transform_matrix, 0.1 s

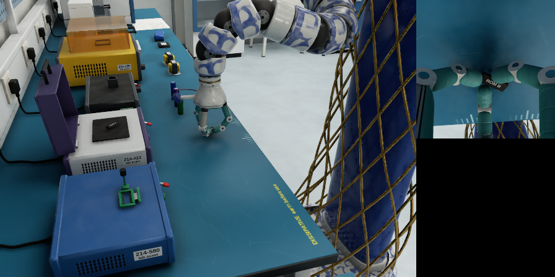R 487 22 815, 0 0 -100, -59 -81 0, 14, tips 0 -13 131, 16 7 133, -13 6 133. Camera 729 915 1328, -22 -84 -50, -97 26 -1
matrix: 0.806 -0.592 -0.001 0.487 -0.592 -0.806 0.000 0.022 -0.001 0.001 -1.000 0.815; gripper: 0.014; thumb: 0.000 -0.013 0.131; index: 0.016 0.007 0.133; middle: -0.013 0.006 0.133

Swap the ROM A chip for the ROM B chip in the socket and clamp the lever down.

matrix: 0.826 -0.563 0.028 0.493 -0.564 -0.826 0.023 0.030 0.010 -0.034 -0.999 0.853; gripper: 0.000; thumb: 0.000 -0.012 0.131; index: 0.009 0.005 0.129; middle: -0.005 0.005 0.128
